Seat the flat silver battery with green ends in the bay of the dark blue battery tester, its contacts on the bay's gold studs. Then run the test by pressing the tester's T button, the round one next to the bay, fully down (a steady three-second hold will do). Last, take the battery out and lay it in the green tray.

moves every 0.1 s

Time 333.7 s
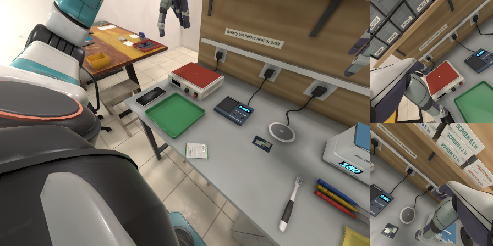C551 R589531317500600500570500572093t515490622i521603619m504605623r487605619l472601598e608503227 L492532376500600500430500428093t515510622i521397619m504395623r487394619l472398598e416536335

hold
Lm500501500
Li498500500m500515501r500508502l500502501
Li496500500m500539494r500536501l501519507
Li495500500m501557477r501558485l504543503
Lm502550466r503560464l509560482
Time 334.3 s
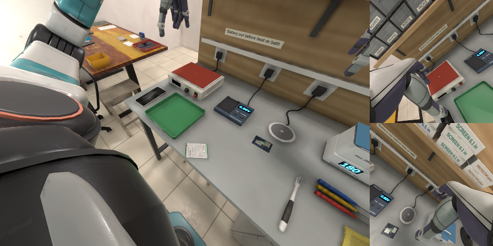C551 R589531317500600500570500572093t515490622i521603619m504605623r487605619l472601598e608503227 L492532376500600500430500428074t515510622i517397619m505445611r487443614l474430605e416536335

Lm502529471r504537462l509548467
Lr503515473
Lm501503494l502505487
Lr500502494l502501494
L500501497500505500500t500496500i500503501r500501497l501501497
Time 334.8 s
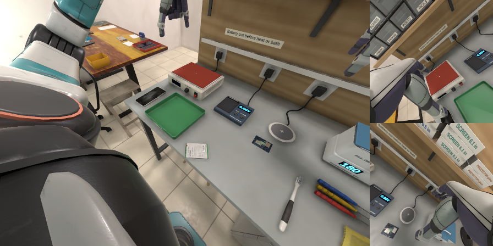C551 R589531317500600500570500572093t515490622i521603619m504605623r487605619l472601598e608503227 L492532376500600500429500429065t515510622i516397619m507463587r491468579l481467572e416536335

L501504494500512499500t500492500i499506502
L502508491499517499500t500490500i499509503
R499499499 L502510488499518500500t500490499i499510502
L503512486499518500500t500490496i500510497
L504514483499518499500t500489489i500509493
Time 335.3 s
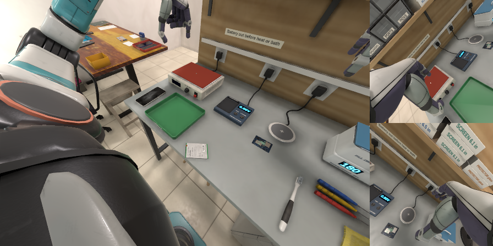C551 R589531317500600500570500572093t515490622i521603619m504605623r487605619l472601598e608503227 L493537370501600498411500455041t515494620i515411620m507463587r491469578l481468571e412537333

L505517481499518499500t500494493
L505519479499518500500i500504493
L505519477498518500500t500499499i500501500
L505520477498518500500t500493497i501506500m500501498r500500498l501500499
L505520477499518500500t500499497i500500498m500500499r500500499l501500500
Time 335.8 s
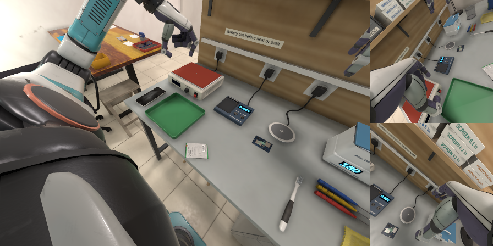C551 R589531317500600500570500572093t515490622i521603619m504605623r487605619l472601598e608503227 L496548358500600496401500488030t515486612i515419614m507464586r491469578l482468570e414548331

L506520476499518500500t500497500i500504499m500500499r500500499l501500499
L506520476499518500500t501493500i501508498m500501496r500501496l501501497
L505521477498518500500t500502499i500498499m500500501r500500501l500500501
L505520476498518500500r500500501
L506520476499517500500
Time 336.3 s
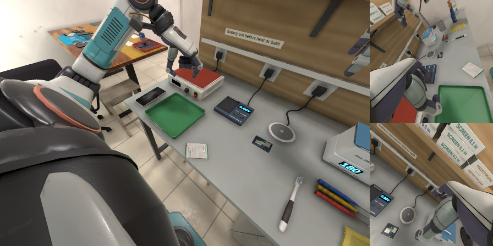C551 R589531317500600500570500572093t515490622i521603619m504605623r487605619l472601598e608503227 L499559345499600494402500522031t515487610i515417612m507464587r492469578l481468570e417558329

L506520476499517500500
L506521477499518501500
L505521477499518501500
L506520476499518500500
L506520476499518500500e506507500
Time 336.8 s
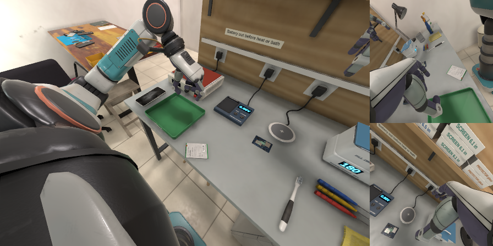C551 R589531317500600500570500572093t515490622i521603619m504605623r487605619l472601598e608503227 L502570332496600493415500553033t515488610i515416611m507464587r492469578l481468571e420564328

L506520476499518501500e503500502
L505520477499518501500e506502502
L505520477499518500500
L506520476499518500500
L506520477499517501500
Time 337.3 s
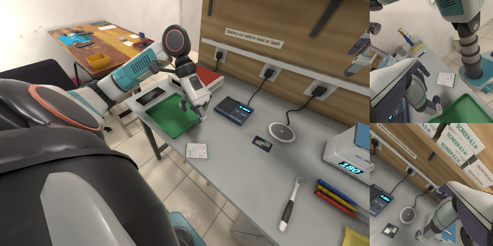C551 R589531317500600500570500572093t515490622i521603619m504605623r487605619l472601598e608503227 L505582319492600494438500579033t515488610i515416611m507464587r492469578l481468571e425568329

L506521477499517501500e511504503
L505522478499518501500e511504503
L504523480500518501500e512505503
L505523482500518500500e513505504
L504522484499518500500e514504504
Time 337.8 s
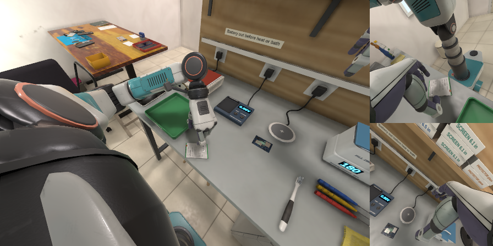C551 R589530317500600500570500572093t515490622i521603619m504605623r487605619l472601598e608503227 L508594308489599496469500595033t515488610i515416611m507464587r492469578l481468571e432571330

L503521487499517501500e514503504
L502519491500517501500e515500505
L501517494500518501500e515498506
L501514497500517501500e514497507
L500512498500514501500e511495507
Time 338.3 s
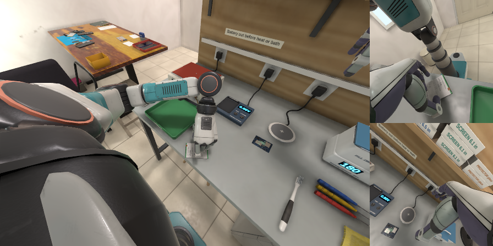C551 R589531317500600500570500572093t515490622i521603619m504605623r487605619l472601598e608503227 L509604305486599500501500600033t515488610i515416611m507464587r492469578l481468571e440571333

L500508499500509500500e507496505
Le502498502
hold
hold
L500500500
L501504499
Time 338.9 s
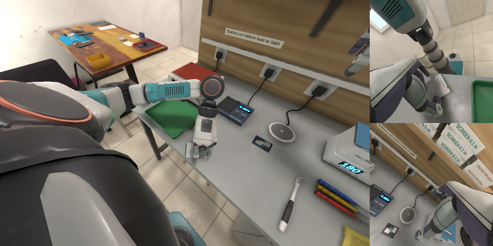C551 R589530317500600500570500572093t515490622i521603619m504605623r487605619l472601598e608503227 L509606305486599501506500600033t515488610i515416611m507464587r492469578l481468571e442570335

L503508499
L503508499
L502506499
L501505499501500500500
L500505500
